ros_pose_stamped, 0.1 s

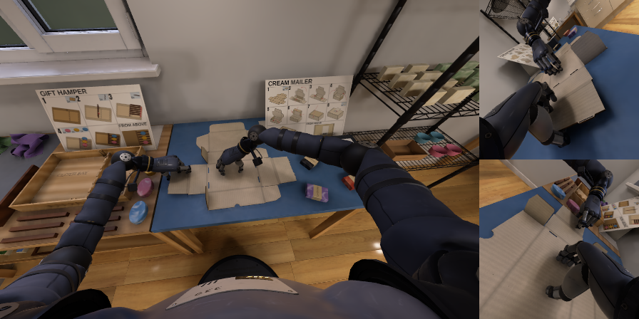R 519 -5 17, 0 1 -100, -4 100 1, 58, tips 16 9 125, 22 82 126, 4 83 125, -13 83 122, -27 86 109. L 520 213 9, 13 -26 -96, -15 95 -27, 30, tips 16 -16 107, 16 -78 108, 6 -44 74, -10 -40 66, -22 -39 60. Base. Head -5 52. Camera 119 -7 609, 62 -5 -79, -9 -100 0
right_pose: {position: {x: 0.5189, y: -0.0049, z: 0.0173}, orientation: {x: -0.022, y: 1.000, z: 0.003, w: 0.001}}
right_gripper: {position: 0.0582}
right_thumb: {thumb_x: 0.0161, thumb_y: 0.0092, thumb_z: 0.1246}
right_index: {index_x: 0.0215, index_y: 0.0817, index_z: 0.1258}
right_middle: {middle_x: 0.0042, middle_y: 0.0830, middle_z: 0.1253}
right_ring: {ring_x: -0.0126, ring_y: 0.0830, ring_z: 0.1220}
right_little: {little_x: -0.0274, little_y: 0.0856, little_z: 0.1093}
left_pose: {position: {x: 0.5203, y: 0.2130, z: 0.0092}, orientation: {x: -0.082, y: 0.986, z: -0.135, w: 0.054}}
left_gripper: {position: 0.0299}
left_thumb: {thumb_x: 0.0159, thumb_y: -0.0159, thumb_z: 0.1069}
left_index: {index_x: 0.0163, index_y: -0.0777, index_z: 0.1076}
left_middle: {middle_x: 0.0063, middle_y: -0.0438, middle_z: 0.0742}
left_ring: {ring_x: -0.0101, ring_y: -0.0402, ring_z: 0.0658}
left_little: {little_x: -0.0216, little_y: -0.0393, little_z: 0.0597}
base: {forward: 0.0000, left: 0.0000, turn_left: 0.000}
head: {pan: -0.088, tilt: 0.909}

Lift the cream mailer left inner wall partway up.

right_pose: {position: {x: 0.5178, y: -0.0068, z: -0.0055}, orientation: {x: -0.024, y: 1.000, z: 0.002, w: -0.002}}
right_gripper: {position: 0.0556}
right_thumb: {thumb_x: 0.0131, thumb_y: 0.0160, thumb_z: 0.1247}
right_index: {index_x: 0.0204, index_y: 0.0867, index_z: 0.1258}
right_middle: {middle_x: 0.0040, middle_y: 0.0854, middle_z: 0.1258}
right_ring: {ring_x: -0.0125, ring_y: 0.0828, ring_z: 0.1219}
right_little: {little_x: -0.0273, little_y: 0.0850, little_z: 0.1093}
left_pose: {position: {x: 0.5231, y: 0.2130, z: 0.0073}, orientation: {x: -0.083, y: 0.986, z: -0.135, w: 0.052}}
left_gripper: {position: 0.0293}
left_thumb: {thumb_x: 0.0156, thumb_y: -0.0156, thumb_z: 0.1067}
left_index: {index_x: 0.0163, index_y: -0.0778, index_z: 0.1076}
left_middle: {middle_x: 0.0064, middle_y: -0.0438, middle_z: 0.0743}
left_little: {little_x: -0.0213, little_y: -0.0393, little_z: 0.0597}
